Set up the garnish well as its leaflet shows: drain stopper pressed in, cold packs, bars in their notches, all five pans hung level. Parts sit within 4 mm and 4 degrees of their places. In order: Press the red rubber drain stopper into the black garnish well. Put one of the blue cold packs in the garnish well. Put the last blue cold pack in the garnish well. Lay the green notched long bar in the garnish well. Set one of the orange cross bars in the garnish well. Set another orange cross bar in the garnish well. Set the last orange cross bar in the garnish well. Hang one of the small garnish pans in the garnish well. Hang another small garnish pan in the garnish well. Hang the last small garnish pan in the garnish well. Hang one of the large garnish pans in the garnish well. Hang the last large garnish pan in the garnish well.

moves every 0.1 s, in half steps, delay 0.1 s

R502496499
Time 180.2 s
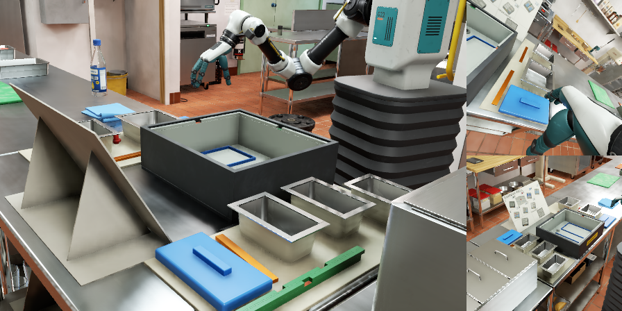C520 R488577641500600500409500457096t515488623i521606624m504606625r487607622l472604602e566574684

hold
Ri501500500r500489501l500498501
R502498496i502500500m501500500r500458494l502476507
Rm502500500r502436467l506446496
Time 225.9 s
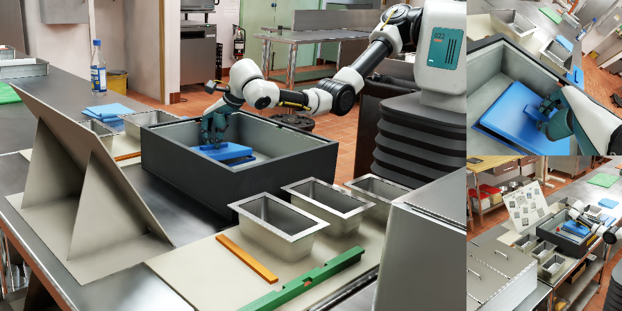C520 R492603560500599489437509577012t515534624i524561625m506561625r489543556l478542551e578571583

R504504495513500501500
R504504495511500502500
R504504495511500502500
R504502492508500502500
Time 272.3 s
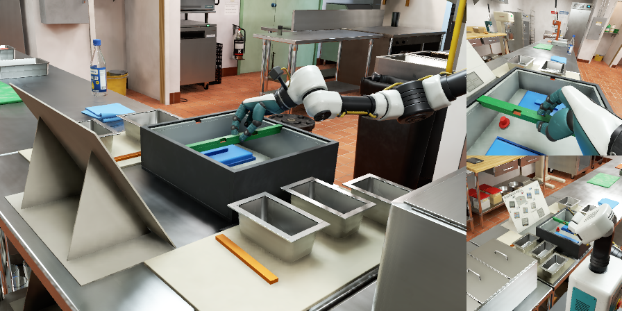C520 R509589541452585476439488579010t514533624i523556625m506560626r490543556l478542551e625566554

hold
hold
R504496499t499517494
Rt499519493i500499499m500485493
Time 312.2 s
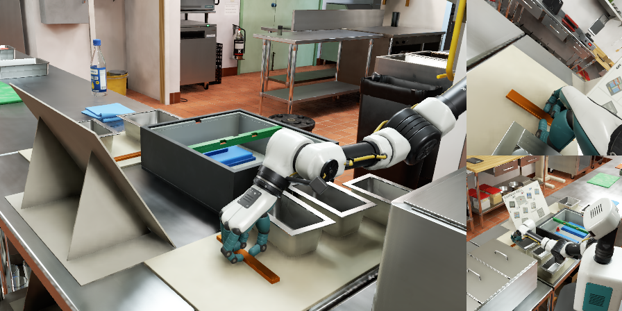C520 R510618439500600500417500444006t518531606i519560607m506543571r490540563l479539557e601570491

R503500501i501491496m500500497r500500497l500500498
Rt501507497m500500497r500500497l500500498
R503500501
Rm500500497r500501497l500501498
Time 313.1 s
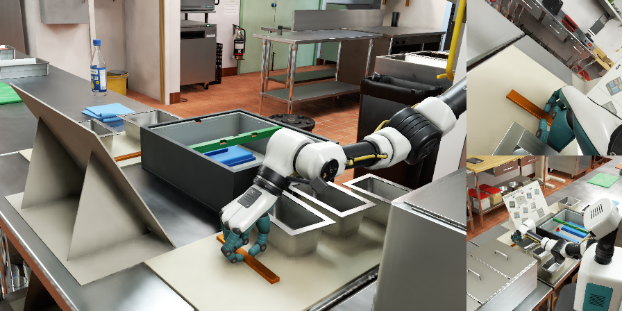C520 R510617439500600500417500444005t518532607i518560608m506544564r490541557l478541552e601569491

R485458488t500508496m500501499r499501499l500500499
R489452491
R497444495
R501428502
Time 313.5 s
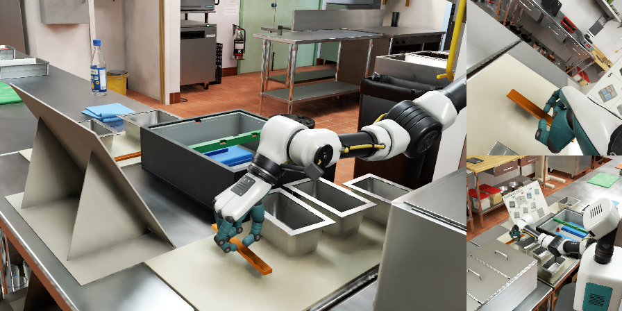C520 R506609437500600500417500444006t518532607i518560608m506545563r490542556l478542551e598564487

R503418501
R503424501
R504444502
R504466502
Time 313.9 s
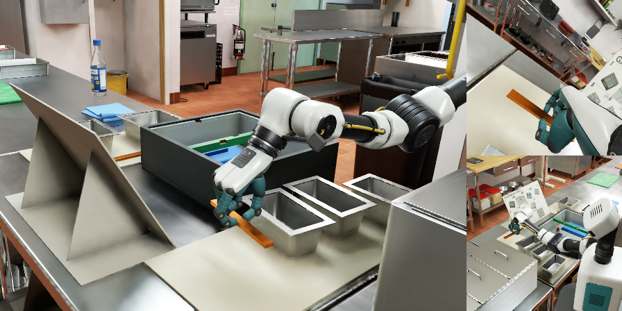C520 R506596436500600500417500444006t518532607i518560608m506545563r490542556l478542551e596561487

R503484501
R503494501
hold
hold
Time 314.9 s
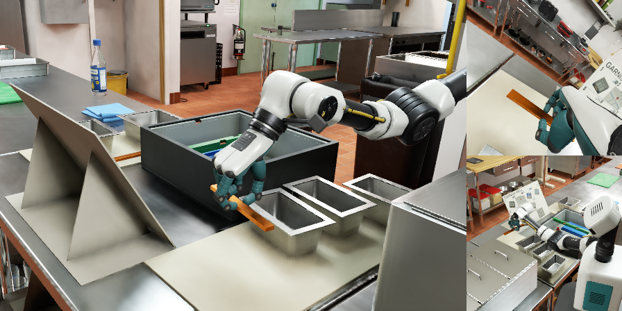C520 R506588437500600500417500444006t518532607i518560608m506545563r490542556l478542551e596557487

R506450501e501446497
R503462501e501452497
R503480501e501470497
hold
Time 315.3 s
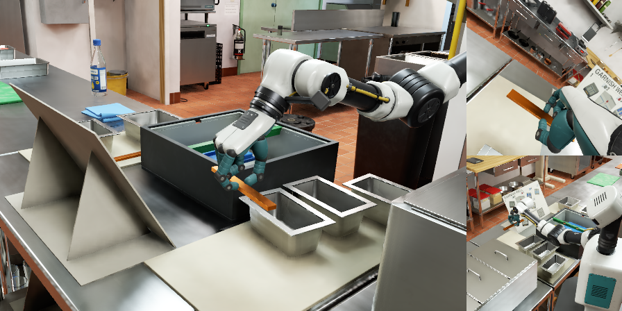C520 R506580437500600500417500444006t518532607i518560608m506545563r490542556l478542551e596547487

hold
hold
hold
hold
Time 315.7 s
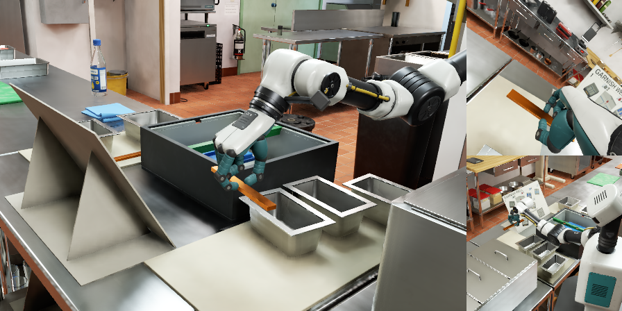C520 R506580437500600500417500444006t518532607i518560608m506545563r490542556l478542551e596546487

B500498498
B499493490
B497484479
B495476468
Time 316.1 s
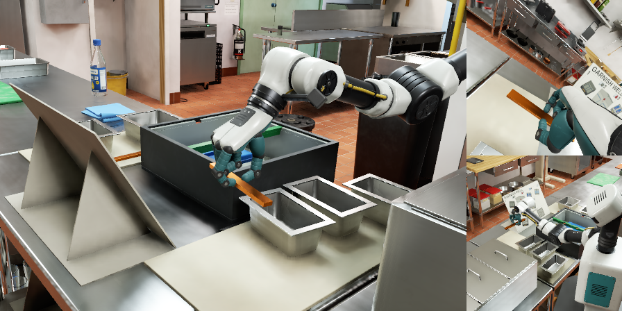C520 R504580441500600500416500445006t518532607i518560608m506545563r490542556l478542551e595546489

B494468458
R500498507 B493464452
B492460448
B491460447
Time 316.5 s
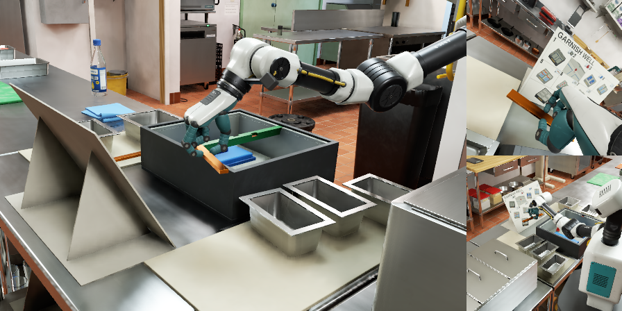C520 R487580479500600500410500457006t518532607i518560608m506545563r490542556l478542551e585546511

B491461447
B493466453
B494470459
B495477469
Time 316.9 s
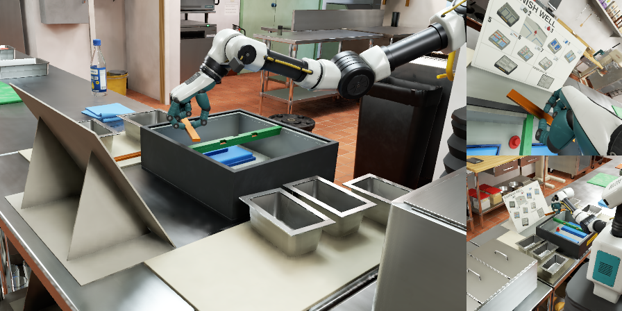C520 R476580523500600500404500471006t518532607i518560608m506545563r490542556l478542551e578547541

B497485480
hold
hold
hold
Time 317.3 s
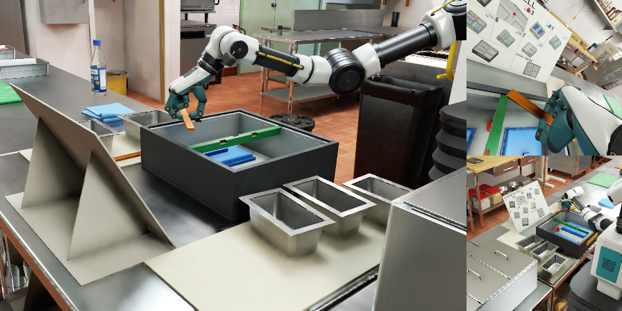C520 R474580538500600500403500475006t518532607i518560608m506545563r490542556l478542551e576547554

hold
hold
hold
hold
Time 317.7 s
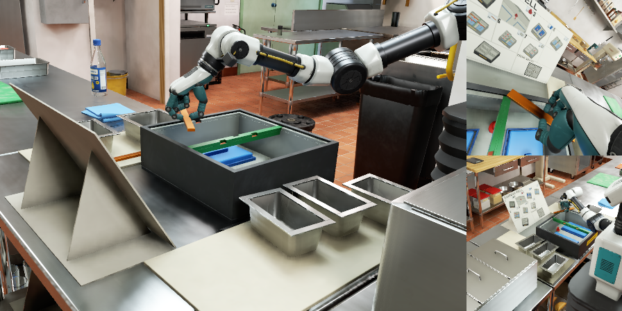C520 R474580537500600500403500475006t518532607i518560608m506545563r490542556l478542551e576547553

Rt499508496r500501500
hold
hold
hold
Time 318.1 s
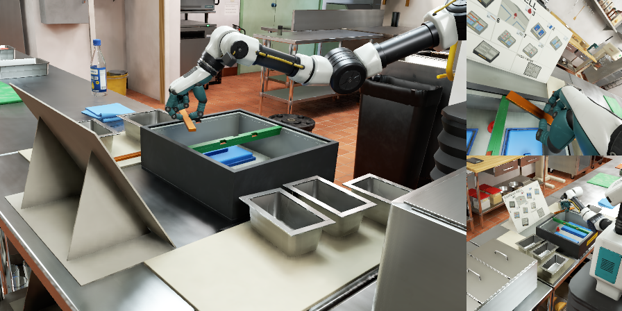C520 R474580537500600500403500475006t517532607i518561608m506545563r490543556l478542551e576547553

R527498487499492506500
R553502472498482508500
R579506457497472514500
R591506449496468515500
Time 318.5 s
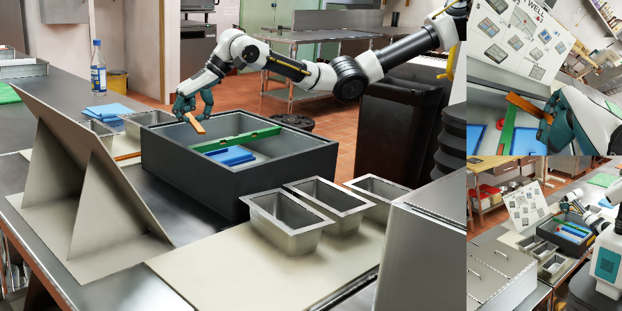C520 R480581533496600499405496468006t517532607i518561608m506545563r490543556l478542551e579553557

R601508442494466516500
R604508440494464516500
R599508443493464514500
R588508448492468513500
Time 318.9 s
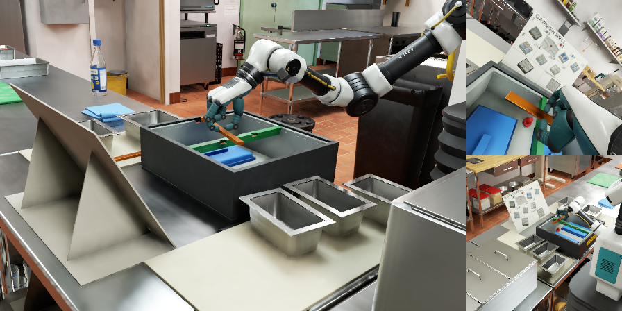C520 R498583522485599494417484447006t517532607i518561608m506545563r490543556l478542551e591566571

R567512460492476510500
R544516473494484506500
R523512487
R508504494500496500500
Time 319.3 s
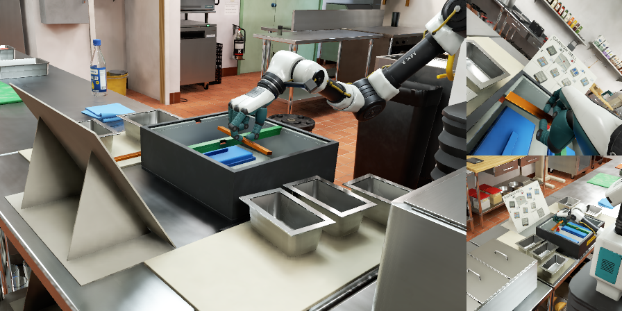C520 R510586515480597488426477436006t517532607i518561608m506545563r490543556l478542551e599571578

hold
hold
hold
hold
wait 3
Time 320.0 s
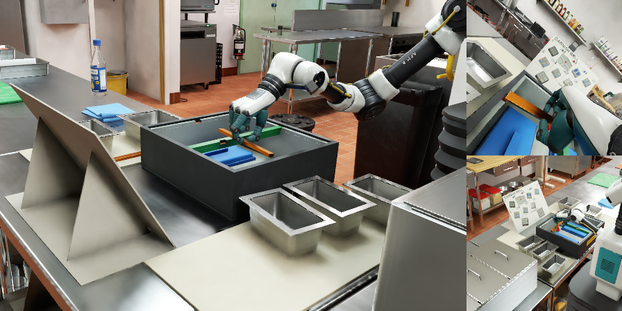C520 R510586515480597488427477436006t517532607i518561608m506545563r490543556l478542551e600571578

R502496499
R502498499
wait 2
R502496499
hold
R502496499497502499500
R502498499495506496500
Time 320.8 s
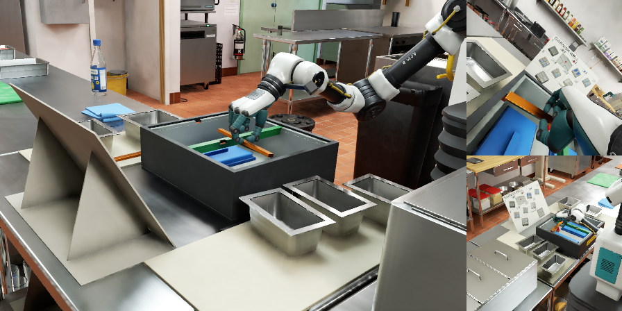C520 R510587515480597487427477436006t517532607i518561608m506545563r490543556l478542551e600572578

R501500497493508493500
R501500497
R502502499
R503506498
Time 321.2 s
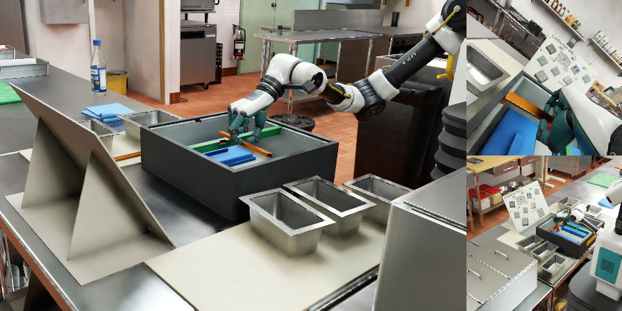C520 R510587514483597485424477439006t517532607i518561608m506545563r490543556l478542551e600571578

R504508499
R503508498
R503506498
R505502497
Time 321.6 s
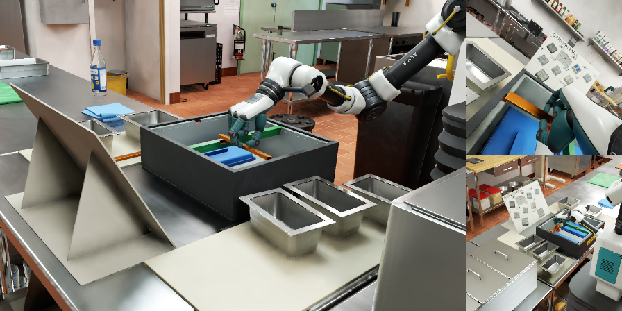C520 R510590514483597485424477439006t517532607i518561608m506545563r490543556l478542551e600572578

R507500496497500499500
R505500497495500496500
R502502499495500496500
R501500502
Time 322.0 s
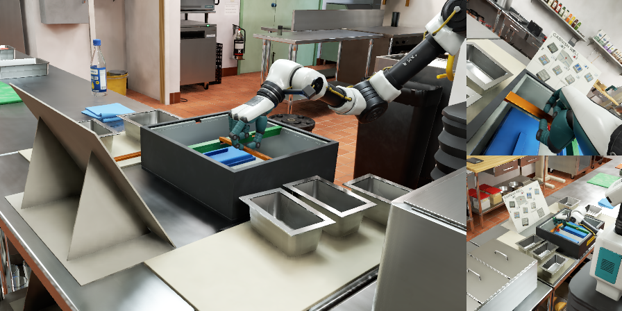C520 R510591514485597483423477440006t517532607i518561608m506545563r490543556l478542551e601573578

R504498502
R507496503502500499500
R507498503506500494500
R504498502513500484500
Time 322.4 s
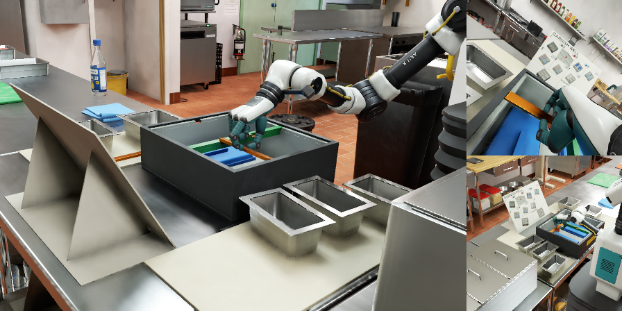C520 R511591514486597483423478440006t517532607i518561608m506545563r490543556l478542551e601572579

R502500499519500478500
R499502496521500477500
R502502496515500483500
R502500496509498492500
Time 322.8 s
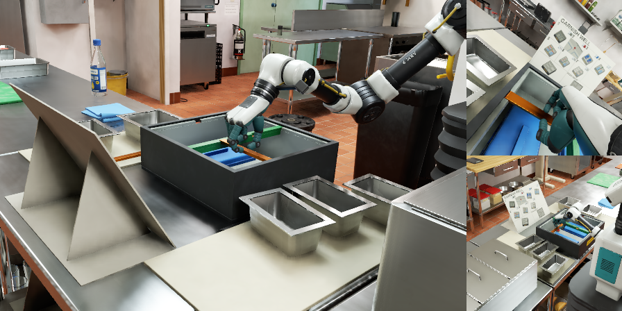C520 R511592515500600494421496438006t517532606i518561608m506545563r490543556l478542551e597571571

hold
hold
R503498501
hold
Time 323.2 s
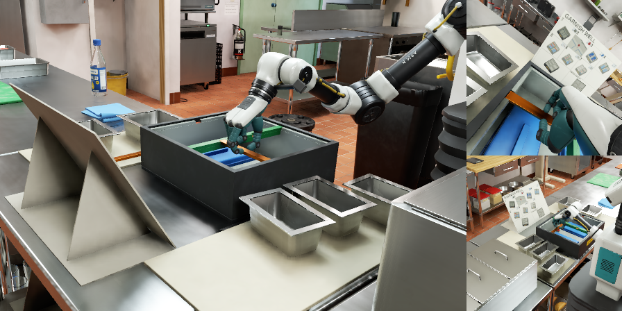C520 R511593515502600496422499438006t517532606i518561608m506545563r490543556l478542551e595571567

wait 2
R502496499t501504498i501494497
Rt500501500i500499500
R502494499t500498500i500502500
R503490501t500495502i500504500
R503476501t499492500i499509499m500499502r500499501l500499501
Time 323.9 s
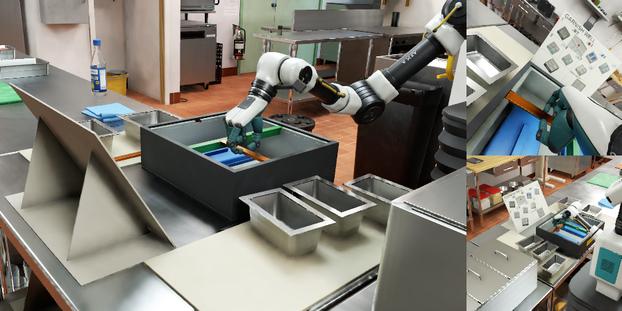C520 R511592515502600496422499438008t517531607i518562609m506545563r490543556l478542551e595571567

R502464499t500494499m500499505r500500503
R503470498t500497499i499504500m500500506r500499504l501498505
Ri500501500m500500506r500500505l501499504
Rm500500506r500498506l501498504
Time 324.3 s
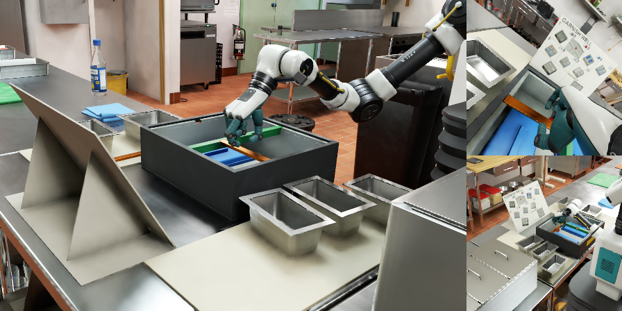C520 R511588514502600496422499438018t516524606i517570608m506545568r490542559l478540554e594569567

Rm500499505r500500503l501500505
Rr500500502
Rr500500502
Rm500500501r500499502l500500501
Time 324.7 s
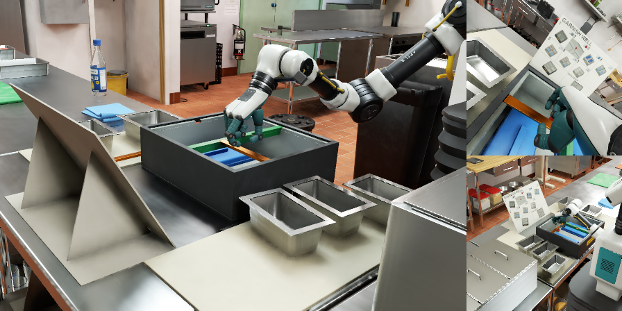C520 R511588514502600496422499438017t517524607i517570608m506544574r490541564l479539559e594569567

R503486501
R502468499r500499501
R502456499
R502454499
R503466501
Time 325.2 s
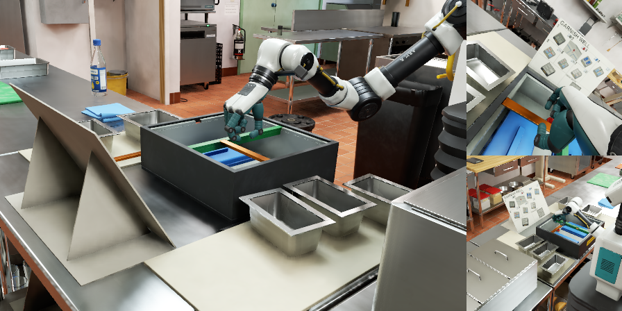C520 R511583514502600496422499438017t517524607i517570608m506544574r490540566l479539560e592568567

hold
hold
hold
hold
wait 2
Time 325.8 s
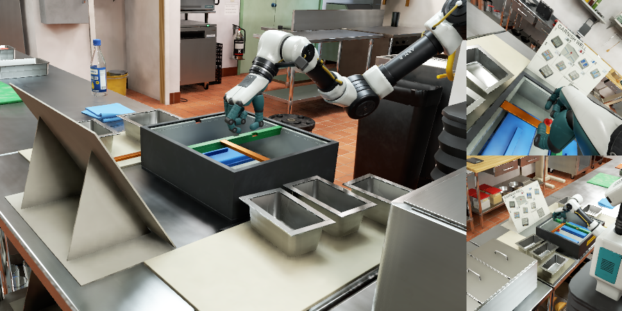C520 R511580515502600496422499438017t517524607i517570608m506544574r490540566l479539560e591567567

B499498501
B498496502
R503496501 B497494503
B497492505
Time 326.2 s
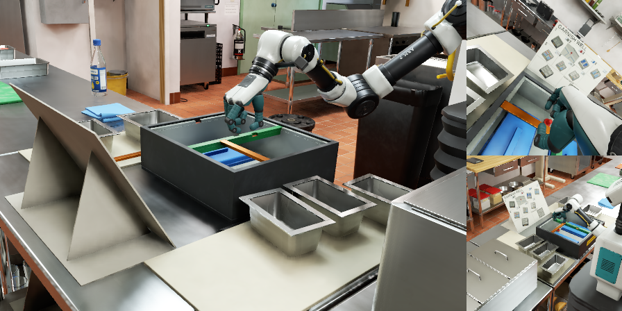C520 R511580515502600496422499437017t517524607i517570608m506544574r490540566l479539560e591567568

B496490506
B495489507
B494487508
B493485509
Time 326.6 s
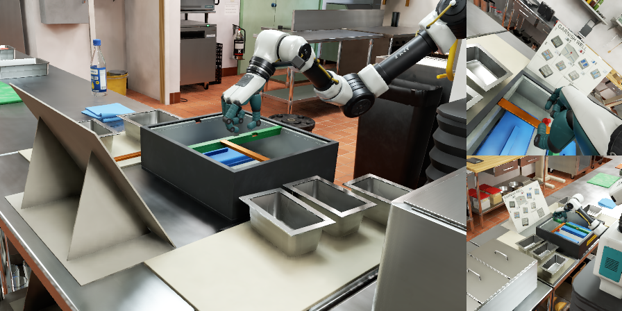C520 R509580516502600497423499436017t517524607i517570608m506544574r490540566l479539560e588567570

B492483510
B491481511
B490479512
B490477514
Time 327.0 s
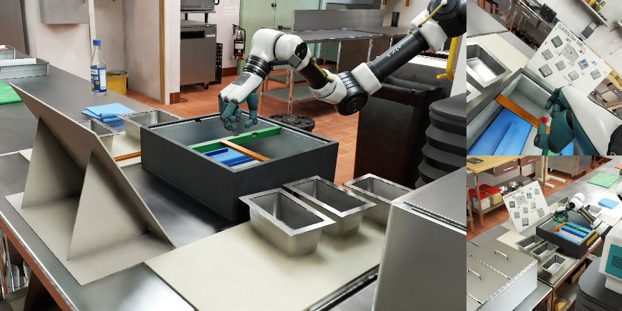C520 R508579519502600497425499434017t517524607i517570608m506544574r490540566l479539560e585567575

B490476514
B489475515
B487473516
B487472517
